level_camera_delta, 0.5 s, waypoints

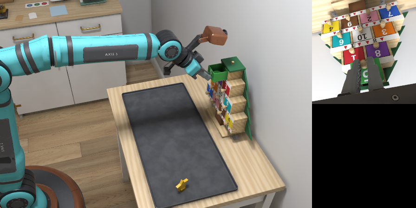R 183 771 988, 68 71 19, -27 0 96, 12. Camera 1050, -1 68 73, 100 1 0

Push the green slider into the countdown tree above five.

R538500512500499499495
